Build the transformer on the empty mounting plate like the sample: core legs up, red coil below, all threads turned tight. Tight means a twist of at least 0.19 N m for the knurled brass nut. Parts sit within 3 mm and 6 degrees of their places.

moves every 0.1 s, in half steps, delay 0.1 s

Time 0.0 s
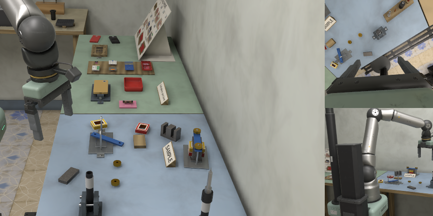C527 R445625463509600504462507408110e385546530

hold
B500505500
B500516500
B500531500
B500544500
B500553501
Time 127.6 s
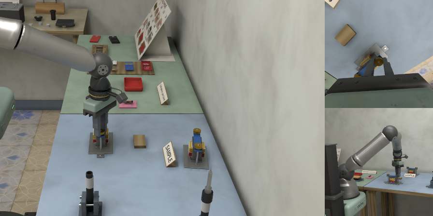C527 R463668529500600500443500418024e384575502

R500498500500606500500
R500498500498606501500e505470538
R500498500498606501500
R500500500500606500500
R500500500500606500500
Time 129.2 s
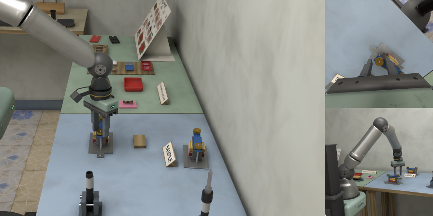C527 R463668528500600500424500566039e386562520

R496470501500500500523
R485448505
R471432509500500500535
R458426513
R453434516500500500519e437462527
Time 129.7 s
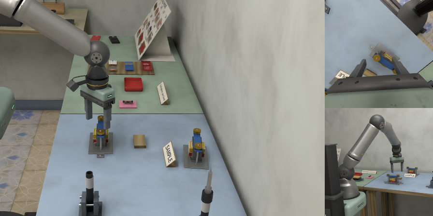C527 R460657529500600500425500566091e380556524

R460452514e448478509
R475470507e466492498
R489486503e484498494
hold
hold
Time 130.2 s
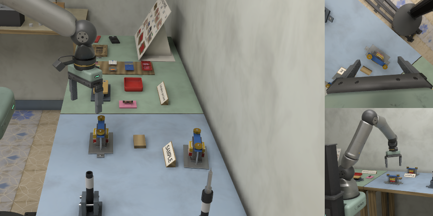C527 R451646532500600500425500566110e368551527

hold
hold
hold
hold
hold
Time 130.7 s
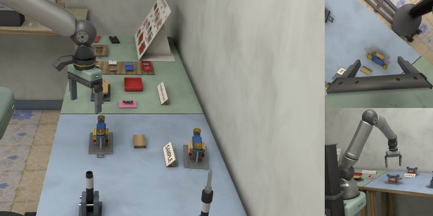C527 R451646532500600500425500566110e368551527

hold
hold
hold
hold
hold
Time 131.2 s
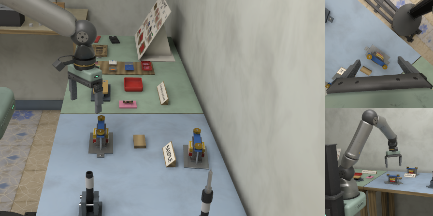C527 R451646532500600500425500566110e368551527

done
